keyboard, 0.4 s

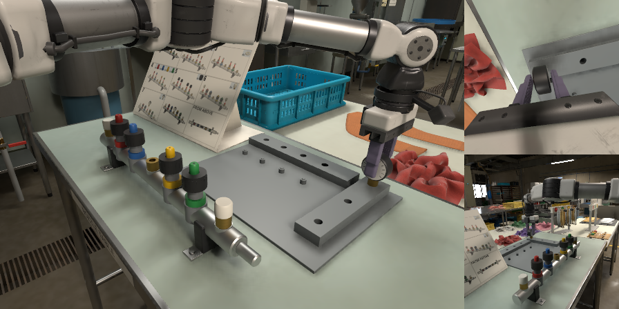R 282 286 525, -1 100 0, -76 -1 -65, 37. Base. Camera 351, 0 45 89, 100 -1 0

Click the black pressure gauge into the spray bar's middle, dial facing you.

> r3 x26
